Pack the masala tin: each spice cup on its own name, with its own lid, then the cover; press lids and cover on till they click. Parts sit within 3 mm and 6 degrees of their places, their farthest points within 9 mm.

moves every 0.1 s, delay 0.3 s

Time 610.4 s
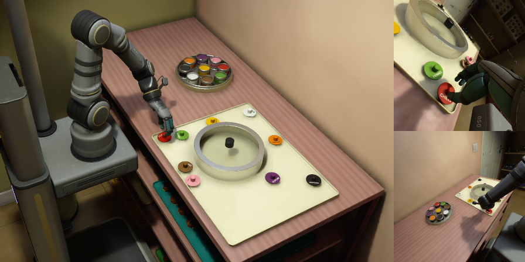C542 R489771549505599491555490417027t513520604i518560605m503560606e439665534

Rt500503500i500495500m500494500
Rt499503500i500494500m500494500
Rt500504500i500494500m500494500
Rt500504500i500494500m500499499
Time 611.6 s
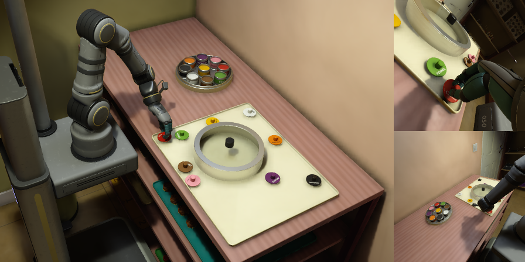C542 R490774549506599491555489417008t513527604i517547605m503548606e442667538

R522469543500482500500
R527479552500479500500
R529488557500478500500
R530494558500478500500t500509497i500496498
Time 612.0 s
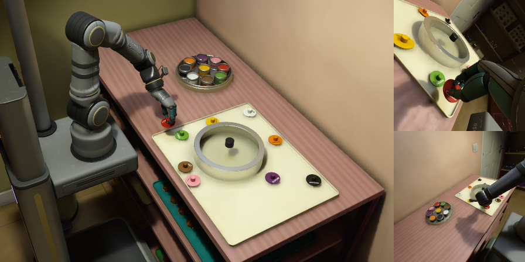C542 R494761556507599492566489426008t513527604i518547605m503549606e436665531

R529498558500478500500t500510497i499495498m501495498
R529500558501478499500t500511497i499494498
R529500559501477499500
R530500559501477500500
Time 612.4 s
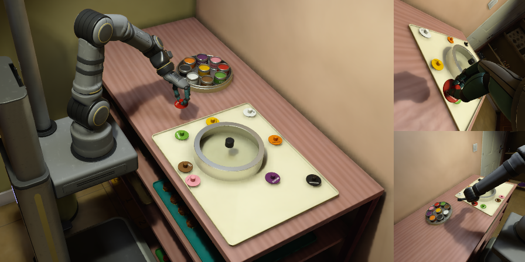C542 R505756576508599493583489446008t513527604i518547605m503549606e440666537

R530500558501477500500
R531501558501478500500
R531501558501478500500
R530501558501477500500
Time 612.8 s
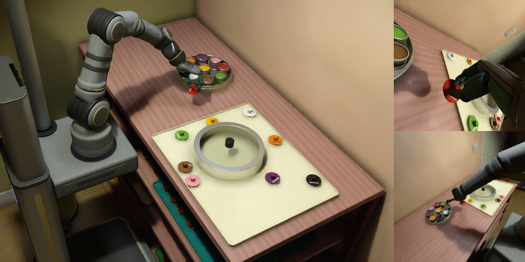C542 R516756597510599495595489471008t513527604i517547605m504549606e447670547

R530500558501477500500
R530501558502477499500
R530502558502478499500
R530504556501478500500
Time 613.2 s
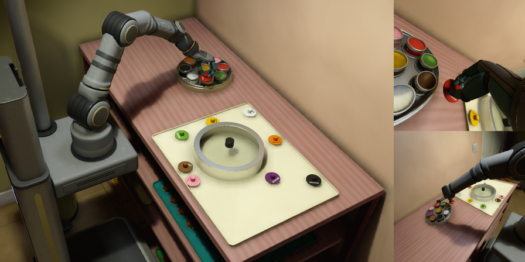C542 R527756618510599498599490498008t513527604i517547605m504549606e455677556

R528505553501479500500
R524507544501482500500
R519507534502487500500
R512505520501492500500
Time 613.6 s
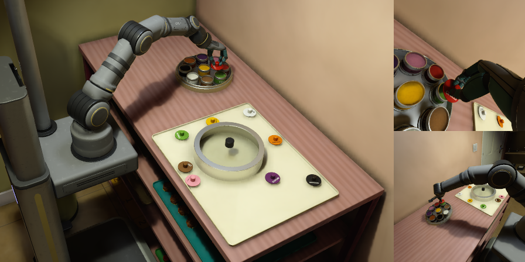C542 R538757638510599501596490525008t513527604i517547605m504549606e466689564

R506503508
R502501501501499499500t500509497i500496498m500495498
Rt500508498i500497499m500496499
hold
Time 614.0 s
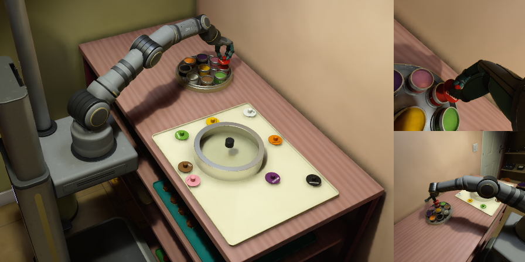C542 R544759649509600503591490539008t513527604i517547605m504549606e473705570

hold
Rm500495498
hold
R500499499
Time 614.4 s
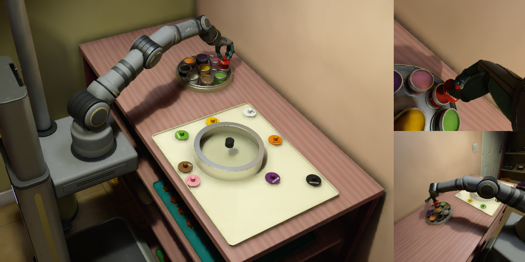C542 R545760650510599504591489540008t513527604i518547605m504549606e473706570

hold
hold
R500507500
R500514500
R500517500
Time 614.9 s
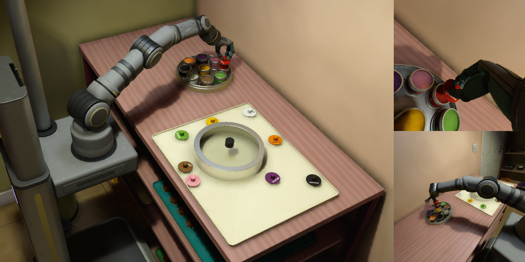C542 R545759650510599504591489540008t513527604i518547605m503549606e473706570

R500515500
R500513500
R500513499
R501513499
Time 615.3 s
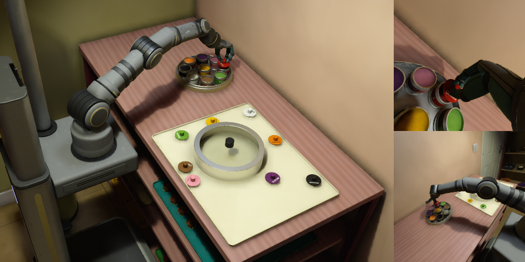C542 R545763650510599504591489540008t513527604i518547605m503549606e473707571

R501515499
R501515499t499508497i500495498
Rt500509497i499493497m500494497
R502509499t500509497
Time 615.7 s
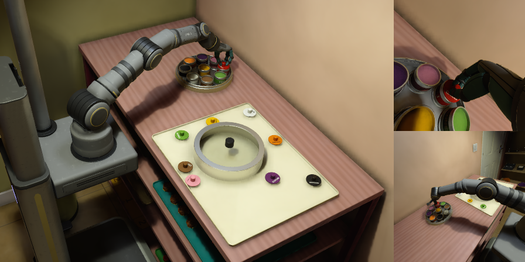C542 R544767650511599504591488540008t513527604i518547605m503549606e473708572

R502503499
R502498499
R501495499
R501494499
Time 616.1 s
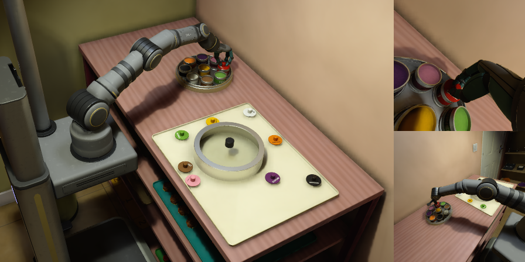C542 R544767650511599505591488540008t513528603i518548605m503550606e473709572

Rt500507499i500496499m501496499
hold
hold
Rt500508498
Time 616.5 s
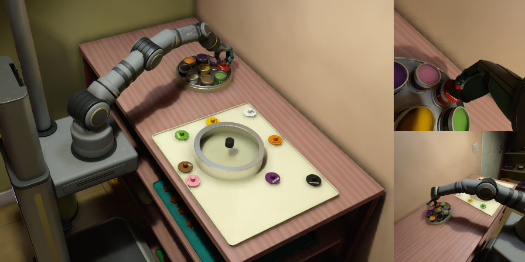C542 R544766650510599504591489540008t513527604i517547605m503549606e473708571

hold
R500501499
R500503499t500506498i500497499m500496498
R500504499t500502500i500499500m500499500
R501503499t500499500i500501500m500501500
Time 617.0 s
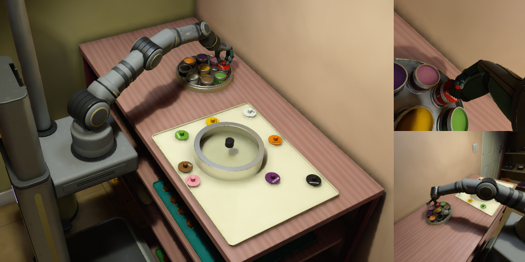C542 R545766650510599504591489540008t513527604i517547605m503549606e473708571

Rt500499500i500501500m500502500
R501501498t500497500i500502500m500502500
R500491497t499496500i500502500m500502500
R499482492500502501500t499493500i500507499m500506499
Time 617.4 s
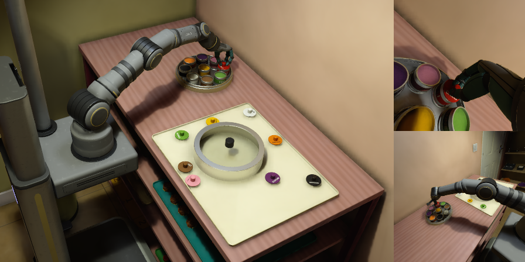C542 R544767650510599504591489540010t513527605i518548606m503550607e473708572

R495480476500508501500t499491500i500510499m500509499e496468485
R490486458499514501500t500495500i500508500
R487492443499518501500t500498500m501504499
R487496437499520501500
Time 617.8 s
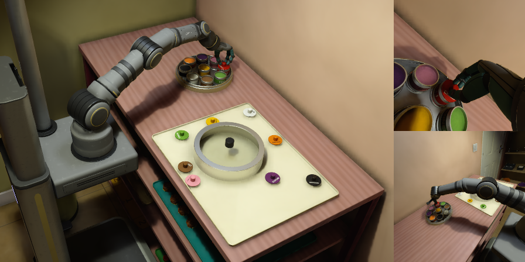C542 R544764649510599504591489539017t513523604i518552605m503553606e473706571

R487499435499521502500
R486500436499521502500
R486500436500521502500m500499500
R486500437500521502500
